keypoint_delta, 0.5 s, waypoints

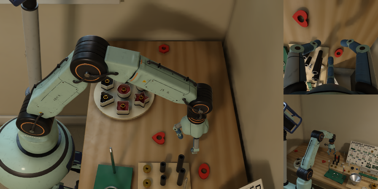R 175 1090 604, 0 100 0, 92 0 -40, 60, tips 0 -38 147, 33 19 147, -33 19 146. Base. Camera 1987, 0 80 60, 100 0 0

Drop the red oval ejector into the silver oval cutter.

R548532423511500523492498477t500500500i500500500m500500500 B500500500
